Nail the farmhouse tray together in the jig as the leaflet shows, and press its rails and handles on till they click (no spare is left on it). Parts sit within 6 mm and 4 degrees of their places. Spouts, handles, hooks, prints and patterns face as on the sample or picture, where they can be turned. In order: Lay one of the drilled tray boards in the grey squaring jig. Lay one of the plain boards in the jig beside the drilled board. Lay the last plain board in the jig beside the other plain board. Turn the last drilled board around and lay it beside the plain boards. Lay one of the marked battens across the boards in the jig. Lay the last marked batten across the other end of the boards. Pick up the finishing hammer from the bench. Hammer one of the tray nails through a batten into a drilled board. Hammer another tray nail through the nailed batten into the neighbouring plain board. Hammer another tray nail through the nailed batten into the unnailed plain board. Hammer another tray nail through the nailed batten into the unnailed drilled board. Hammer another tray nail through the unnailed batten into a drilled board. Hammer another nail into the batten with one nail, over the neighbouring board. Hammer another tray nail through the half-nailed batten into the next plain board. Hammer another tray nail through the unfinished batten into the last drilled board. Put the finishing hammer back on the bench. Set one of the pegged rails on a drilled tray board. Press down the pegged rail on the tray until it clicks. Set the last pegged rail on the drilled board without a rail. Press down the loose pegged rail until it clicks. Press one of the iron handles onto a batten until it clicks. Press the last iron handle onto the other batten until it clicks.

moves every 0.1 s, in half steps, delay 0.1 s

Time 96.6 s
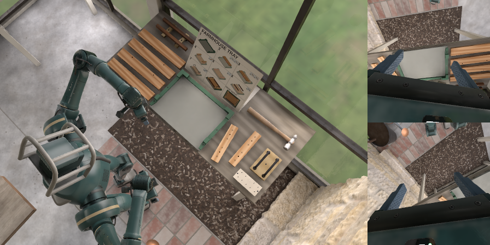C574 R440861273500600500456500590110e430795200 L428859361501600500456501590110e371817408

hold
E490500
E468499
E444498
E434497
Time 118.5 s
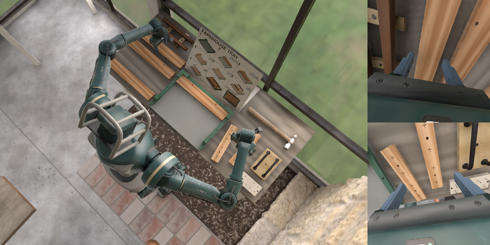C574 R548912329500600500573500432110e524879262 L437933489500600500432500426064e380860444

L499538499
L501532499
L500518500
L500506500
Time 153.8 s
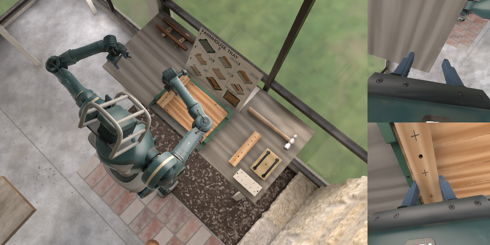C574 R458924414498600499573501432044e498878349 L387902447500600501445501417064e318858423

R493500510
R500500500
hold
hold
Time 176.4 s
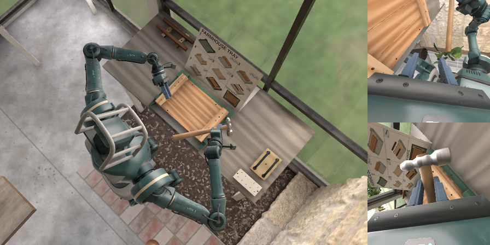C574 R520902354517563576512575435023e512879238 L457899392538544419491414449046e364858439

R441482548542470517500 L568492446457470497500
R441480545541470519500 L568492446458470499500
R442480544540470520500 L567492451458472499500
R446482542539472522500e484564531 L556494459466476499500
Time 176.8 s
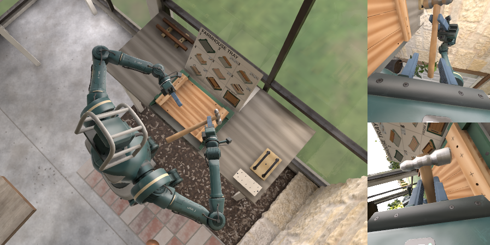C574 R506899365491537593514592465023e510884239 L472897381556517419499402478046e372867439

R450482540539474522500 L543496470473480499500
R456484532533478520500 L523496482486488499500
R466484525526484515500 L506498492496496499500
R480490513517492508500
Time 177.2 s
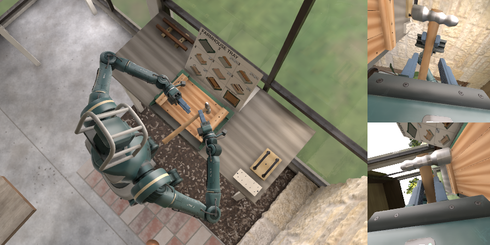C574 R496895373469508595503600493023e505901247 L482897374567501426500400499046e377877437

hold
hold
hold
hold
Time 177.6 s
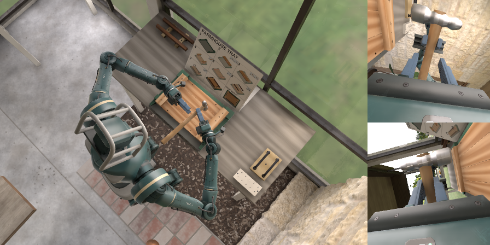C574 R493894375465500594500600500023e501907250 L482897374568501426500400499046e377878437

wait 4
R501496498
hold
hold
hold
Re491512506
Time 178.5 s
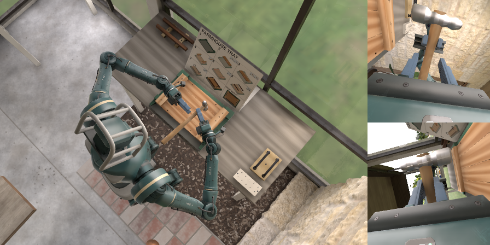C574 R493894375465500594500600500023e501906250 L482897374568501426500400499046e377878437

R499498502502498501500e479528512
Re470540517
Re464544518
R500498500e460544520
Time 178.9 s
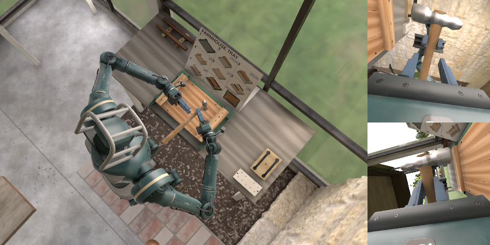C574 R493894375464499593500600500023e498911252 L482897374568501426500400498046e377878437

Re464536521
R502498501500502500500
hold
hold
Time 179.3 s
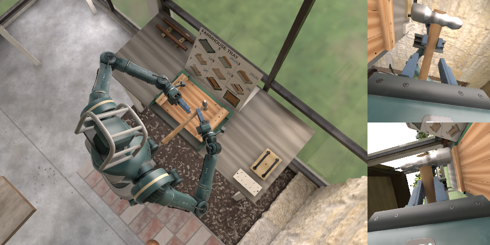C574 R493894375464500593500600500023e491918255 L482897374568501426500400499046e377878437

hold
L509500492495498496500
L519500482493496492500
L525500474
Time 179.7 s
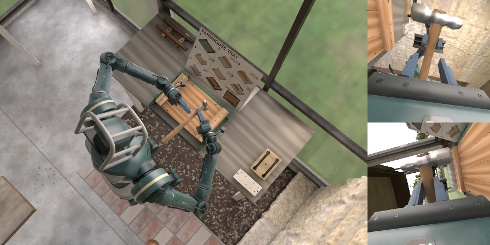C574 R494894375465500594500600500023e491918255 L483897373568499427499400500046e377879437

R498498499 L526498469
L525498471
L521498476
L514500485
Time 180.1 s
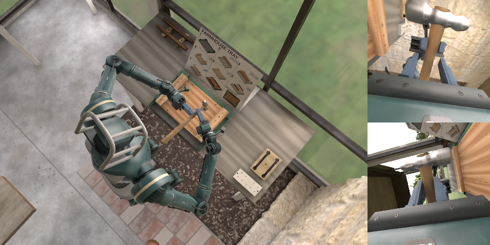C574 R494894375465500594500600500023e491918255 L488896367569497427496400501046e383883435

hold
L500500500
L500498500500500500460
L500500500500500500460
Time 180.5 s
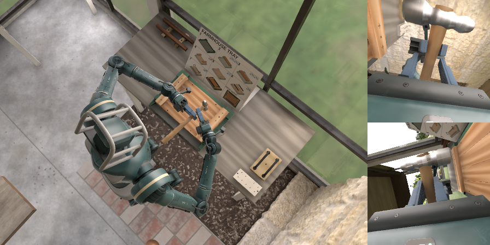C574 R493894375465500594500600500023e491918255 L490896366569497428497400501046e386884435

L498500499500500500460
hold
hold
L500500500
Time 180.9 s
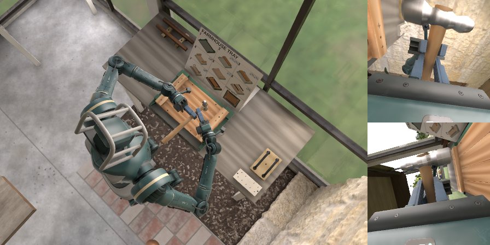C574 R493894375465500594500600500023e491918255 L490896366569497428497400501022e386884435

hold
hold
R500498500500500500517
hold
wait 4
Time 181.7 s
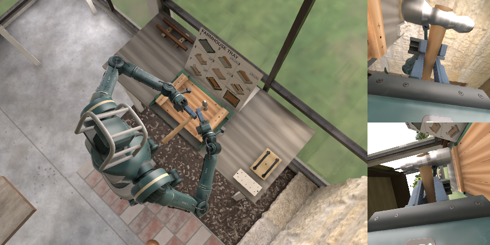C574 R494894375465500594500600500026e491918255 L490896366569497428497400502022e386884435

hold
hold
hold
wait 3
R500502500
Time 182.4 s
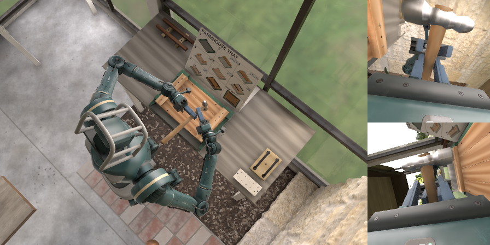C574 R494894375465500594500600500040e491918255 L490897366569497428497400502022e386884435

hold
hold
hold
R511500468501500498500
R524502438499500494473 L498498503500500497500
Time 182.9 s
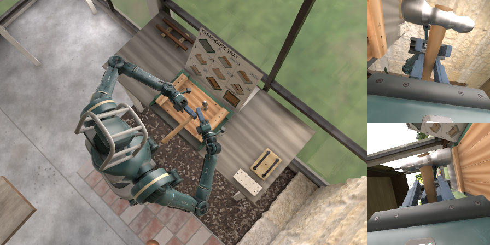C574 R494894375465500594500600500040e491918255 L490897366569497428497400502022e386884435

R533510427498504483500e488484436 L484492521501502496500
R536520429495506471500e488480436 L468484546503502492500
R535524437493508467500 L455478563503502490500
R533524443492508464500 L449474571504504488500e439468511
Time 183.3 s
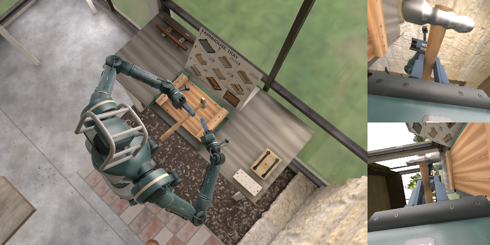C574 R500896360468506595512599498021e489915242 L487895371568496427495400501022e381882436

R534524445492508464500 L448474576504504488500e441466508
R535524444492508464500 L447474580504504488500e442470504
R535524444492508464500 L445474579504504488500e444474501
R535524444492508464500 L447474577505502486500
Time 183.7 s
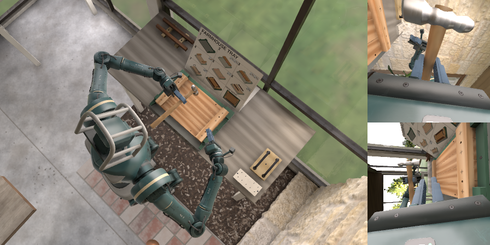C574 R508902348478519596538592490013e487908229 L475890387565492425487401499022e368876438

R535524444492508464500 L447474577505502486500
R537522445492508464500 L447474577504504488500
R537522445492508464500e469484464 L447474577504504488500
R535522444492508464500e464490468 L448476576504504488500
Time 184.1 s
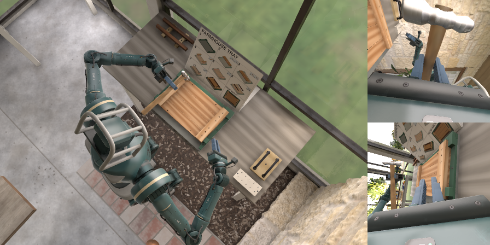C574 R515907336491529595561577482013e482902219 L463885404563490423479402495022e357871437

R535522444492508464500e462494471 L456478565503502490500
R535522444492508464500e460498477 L467482547502502491500
R538522443491508466500e457504480 L482490527
R538522443491508466500e456508485
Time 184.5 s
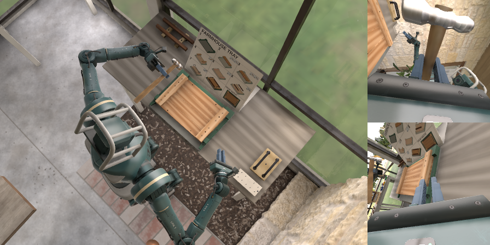C574 R523911323506535593578556474013e474901213 L453881417560488421472404494022e352869436

R536522442492508464500
R536520442492508464500
R536520442492510464500
R536520442492510464500
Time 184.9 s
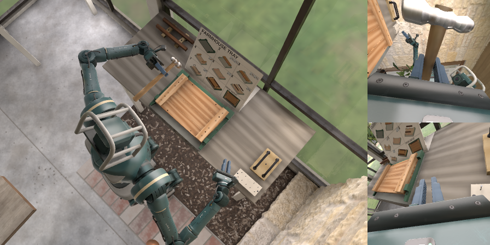C574 R530915312520537591588535467013e464903210 L452880418560487421472404494022e352869436

R539524439492508464500
R540528437494506468500
R536532442497504478500
R528532453498502489500
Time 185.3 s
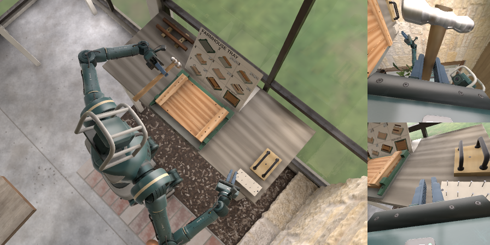C574 R540921297537534586591506459013e454908212 L452880418560487421472404494022e352869436

R515520474498502496500
R504508491
hold
hold
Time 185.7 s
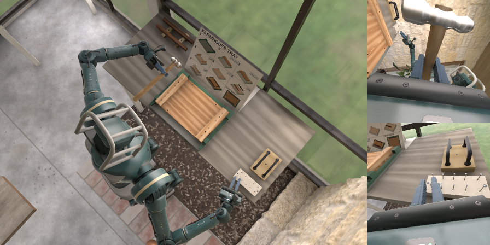C574 R544926291540533586590500457013e452911214 L452880418560487421472404494022e352869436

R503512510503500500500
R505524516504500498500
R506528515
R504524508501500498500
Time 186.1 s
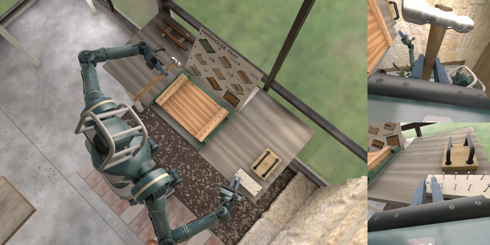C574 R545929293540531586590501457013e453913216 L452880418560487421472404494022e352869436

R502514501
hold
hold
R500500500502500501487
hold
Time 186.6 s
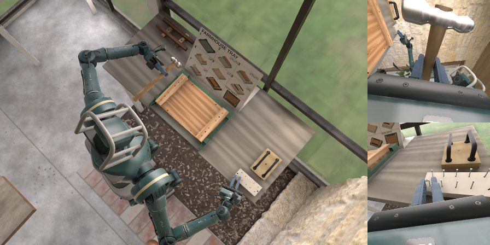C574 R545932293541530586590500457013e453914218 L452880418560487421472404494022e352869436

R500500500500500500500
hold
hold
hold
R500484500
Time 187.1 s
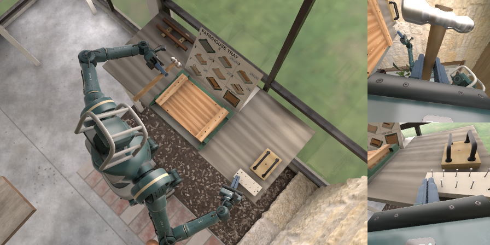C574 R545932293541530586590500457002e453914218 L452880418560487421472404494022e352869436

R500466500
R499442502
R494426511500498500500
R476444545500490500500
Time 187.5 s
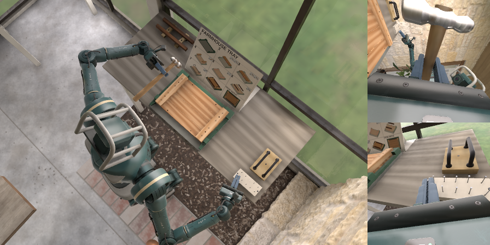C574 R545927294540530586590501457002e454911215 L452880418560487421472404494022e352869436

R459470577500482500500
R450486595500480500500 L500498500501500498500
R449496597500480500500
R449498597500478500500
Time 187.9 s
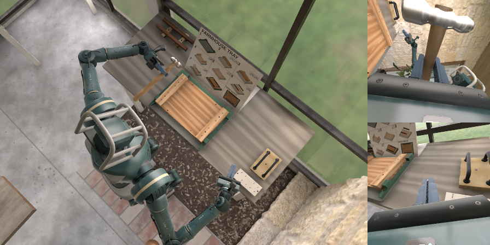C574 R539916306533531589594500466002e461908213 L452880418560487421472404494022e352869436

R448500599500478500500
R448500599500478500500
R448498599500478500500
R449498597498478499500
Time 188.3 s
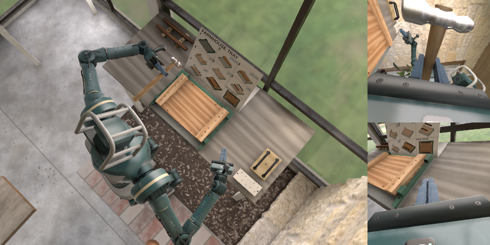C574 R526916330516531594599501483002e472909219 L452880418560488421471404493022e352869436

R448500599498478499500
R449500597500478500500
R448500596500478500500
R446498597500478500500
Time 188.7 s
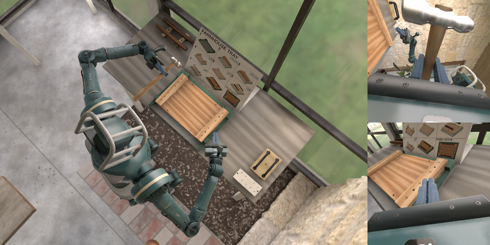C574 R515916351501532595600500499002e482915233 L452880418560488421471404493022e352869436

R448498599500480500500e519530597
R449500597500480500500e515524599
R448500596500478500500e516516598
R449498594500478500500e514508598
